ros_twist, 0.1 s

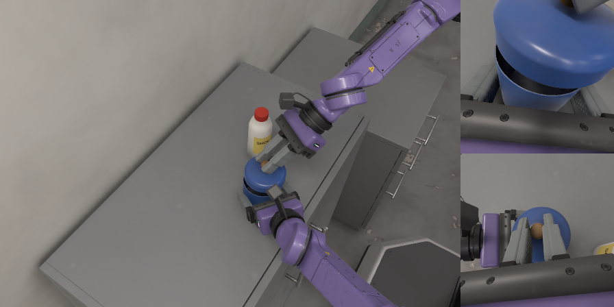R 535 292 141, 40 61 -68, 84 -55 0, 19. L 540 293 33, 74 -54 -40, -59 -81 1, 87. Camera 317 755 827, 34 -51 -79, -83 -56 0

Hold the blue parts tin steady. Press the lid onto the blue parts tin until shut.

right_twist: {linear: {x: 0.000, y: 0.001, z: -0.041}, angular: {x: 0.00, y: 0.00, z: 0.00}}
right_gripper: {position: 0.000}
left_twist: {linear: {x: 0.000, y: 0.000, z: 0.000}, angular: {x: 0.00, y: 0.00, z: 0.00}}
left_gripper: {position: 0.075}
